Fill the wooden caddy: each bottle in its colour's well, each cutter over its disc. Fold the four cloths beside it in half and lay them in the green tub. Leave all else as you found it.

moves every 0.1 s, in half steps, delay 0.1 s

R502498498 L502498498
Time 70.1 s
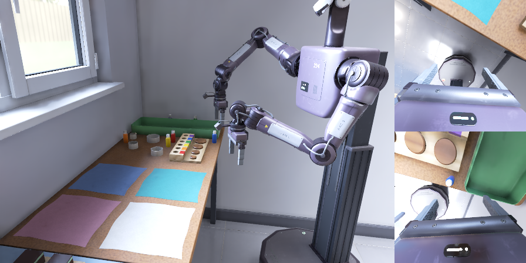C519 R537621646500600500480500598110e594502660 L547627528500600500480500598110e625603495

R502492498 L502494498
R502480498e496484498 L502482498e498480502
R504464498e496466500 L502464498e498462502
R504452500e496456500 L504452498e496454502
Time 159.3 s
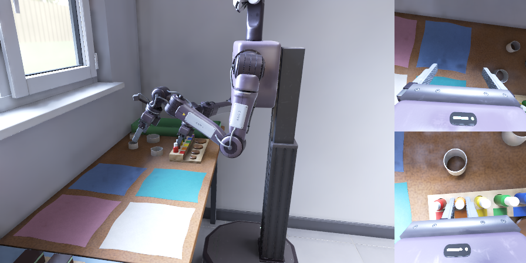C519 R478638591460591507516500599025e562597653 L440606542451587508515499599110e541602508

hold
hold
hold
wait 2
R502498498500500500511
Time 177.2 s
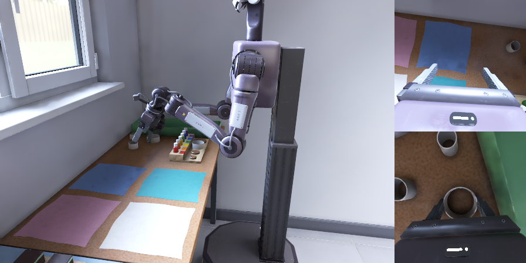C519 R438647644472595513541500591074e544598631 L440606543451587508515499599110e541602508

hold
hold
R504478498500500500497
R508456497
R519442496
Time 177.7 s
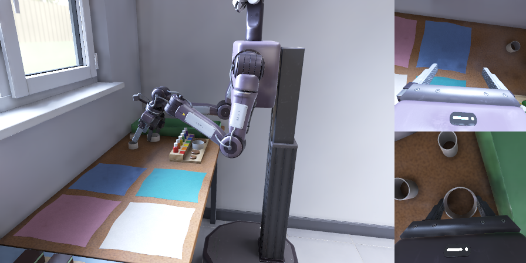C519 R438644644472595513541500591074e544598631 L440606543451587508515499599110e541602508

R531438496500502500500
R549446494500506500500
R566458490500506500500
R570464488500506500500
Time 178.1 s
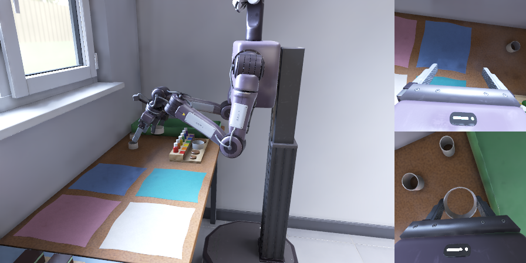C519 R447632643472595513543500590074e549600633 L440606542451587508515499599110e541602508

R572464488500508500500
R572464488500508500500
R572466486500506498500
R576478487500504498500
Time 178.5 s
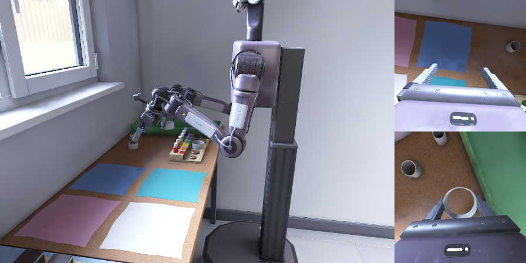C519 R462624640472595515548500588074e562601638 L440606543451587508515499599110e541602508

R578492487
R580498485
R580500485
R580500485
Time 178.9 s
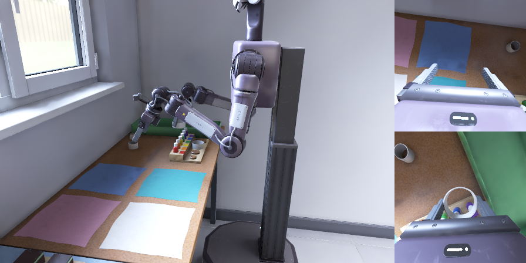C519 R479622637473595515549500587074e576600642 L440606543451587508515499599110e541602508

R580500485
R578500485
R578504487
R570520488
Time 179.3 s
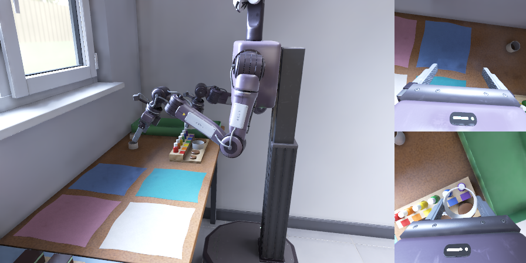C519 R497623634473595515549500587074e594595648 L440606543451587508515499599110e541602508

R560540489
R543558491
R527566495
R515556496
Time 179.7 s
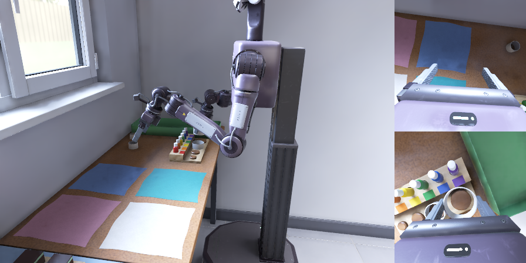C519 R508633632473595515549500587074e607585654 L440606543451587508515499599110e541602508

R506538497
R502520498
hold
hold
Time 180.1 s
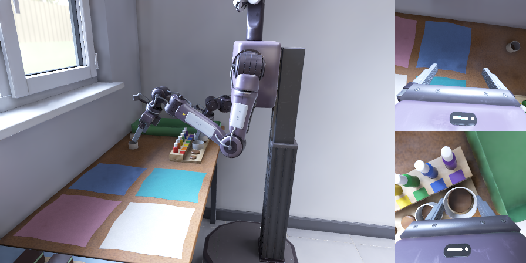C519 R509640632473595515549500587074e609584654 L440606543451587508515499599110e541602508

hold
R502500498
R500502498
R498506498
R498508498
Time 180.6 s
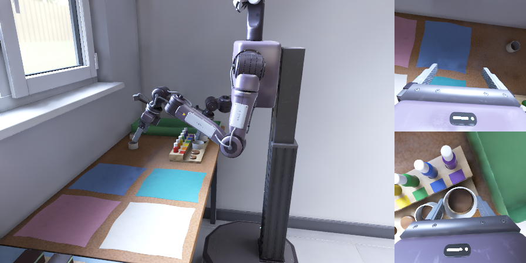C519 R509641632473595515549500587074e609584654 L440606543451587508515499599110e541602508

R500506498
R502506498
R502508498
R502508500
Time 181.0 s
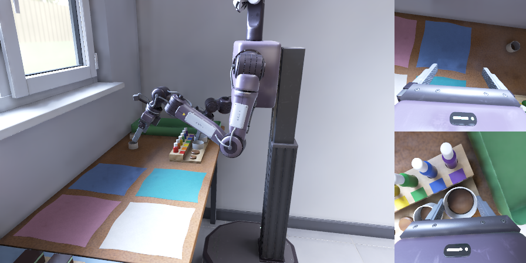C519 R509643632473595515549500587074e608585653 L440606543451587508515499599110e541602508

R502506498
R502506498
R502508498
R502498498
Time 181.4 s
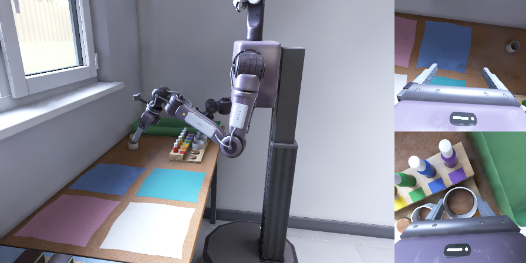C519 R509644632473595515549500587074e608585653 L440606543451587508515499599110e541602508

hold
hold
hold
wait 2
R502498500500500500510
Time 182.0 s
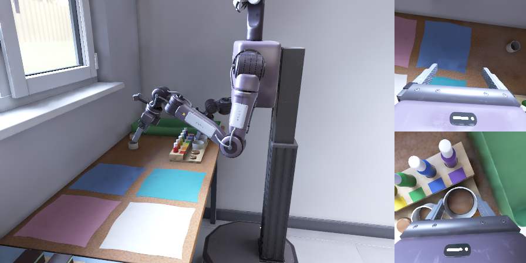C519 R509644632473595515549500587074e608585653 L440606543451587508515499599110e541602508

hold
hold
hold
R500500498
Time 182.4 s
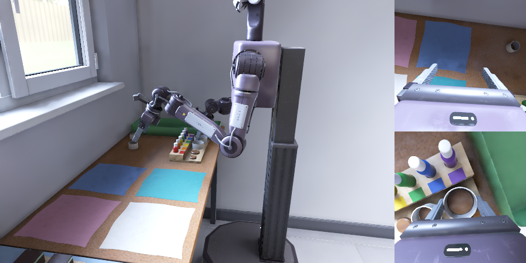C519 R509644632473595515549500587083e609585653 L440606543451587508515499599110e541602508

hold
hold
hold
R502470498
R502446498
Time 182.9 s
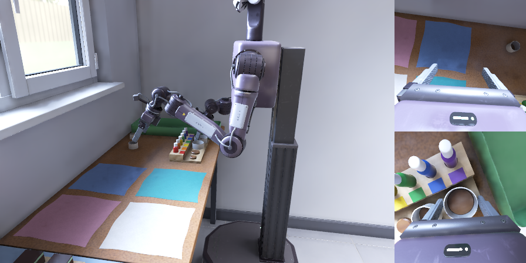C519 R509644632473595515549500587084e608585653 L440606543451587508515499599110e541602508

R502458500
hold
hold
hold
